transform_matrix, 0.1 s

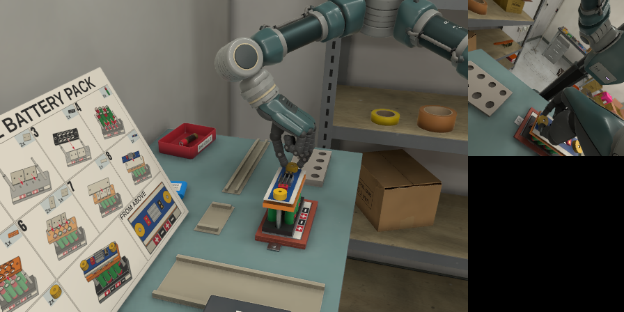R 455 -151 104, 0 -1 -100, -100 -10 0, 7, tips 13 31 123, 16 62 125, 7 44 69, -10 40 62, -21 40 55. Base. Camera 288 667 517, 30 -85 -44, -94 -33 0
matrix: 0.096 -0.995 -0.003 0.455 -0.995 -0.096 -0.010 -0.151 0.010 0.004 -1.000 0.104; gripper: 0.007; thumb: 0.013 0.031 0.123; index: 0.016 0.062 0.125; middle: 0.007 0.044 0.069; ring: -0.010 0.040 0.062; little: -0.021 0.040 0.055
base: 0.000 0.000 0.000

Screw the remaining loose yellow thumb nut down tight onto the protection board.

matrix: 0.052 -0.999 0.004 0.455 -0.999 -0.052 -0.006 -0.148 0.006 -0.003 -1.000 0.103; gripper: 0.000; thumb: 0.018 0.046 0.119; index: 0.018 0.047 0.120; middle: 0.007 0.044 0.066; ring: -0.010 0.040 0.059; little: -0.021 0.040 0.053
base: 0.000 0.000 0.001
